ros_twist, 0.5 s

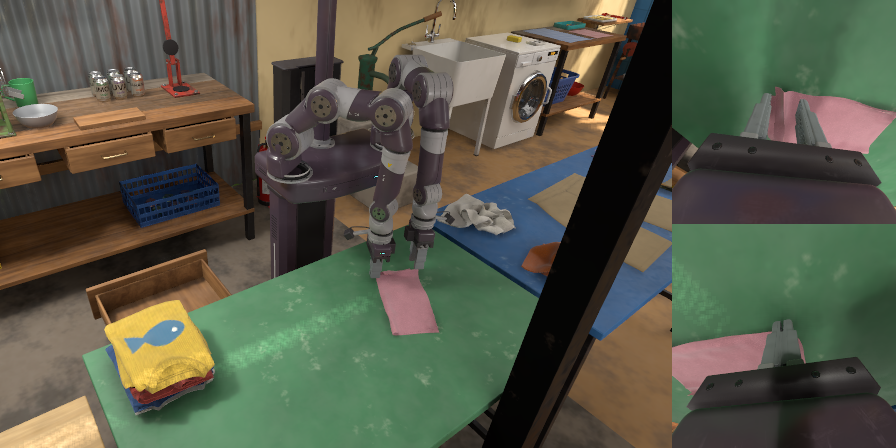R 302 -40 818, 0 -1 -100, -89 46 -1, 2. L 352 76 848, 7 -4 -100, 89 -46 8, 36. Base. Camera 1102 -834 1709, -66 52 -55, 59 81 6

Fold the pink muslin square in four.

right_twist: {linear: {x: 0.002, y: -0.003, z: 0.004}, angular: {x: 0.13, y: -0.07, z: 0.00}}
right_gripper: {position: 0.005}
left_twist: {linear: {x: -0.014, y: -0.009, z: -0.022}, angular: {x: 0.02, y: 0.04, z: 0.06}}
left_gripper: {position: 0.046}
cmd_vel: {linear: {x: 0.000, y: 0.000}, angular: {z: 0.000}}
